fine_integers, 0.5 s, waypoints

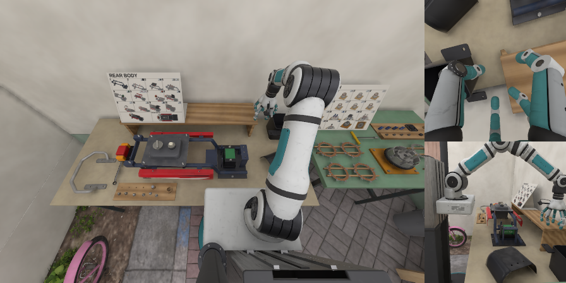R 669 -142 229, 0 0 -100, 93 37 0, 59, tips 0 -43 147, 66 -21 146, 21 29 147, -21 28 147, -68 -22 147. Base. Head 0 57. Camera 13 186 906, 54 0 -84, 0 -100 0
66931,-14197,22863,-17615,-25979,-31,5948,0,-4320,14678,6626,-2149,14646,2066,2854,14693,-2067,2799,14660,-6816,-2214,14679,0,0,0,13,9957

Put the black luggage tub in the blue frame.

68221,-23465,20792,-19972,-24181,1,10832,0,-6350,14683,6022,-1993,14661,3752,5074,14717,-3750,5090,14685,-6016,-1994,14698,12,-12,0,8,9959
